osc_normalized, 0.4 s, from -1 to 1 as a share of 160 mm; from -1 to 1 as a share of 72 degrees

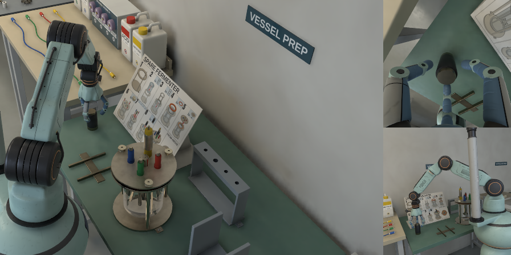R 343 472 858, -1 1 -100, 25 -97 -2, 64, tips 0 -40 146, 35 20 147, -34 20 147. Base. Camera -193 -899 2036, 46 61 -65, 83 -55 8

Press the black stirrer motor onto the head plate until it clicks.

[0.000, 0.000, -0.023, 0.000, 0.000, 0.000, 0.19, 0.000, 0.030, -0.004, -0.024, -0.015, 0.001, 0.032, -0.019, 0.000, 0.000, 0.000, 0.000]
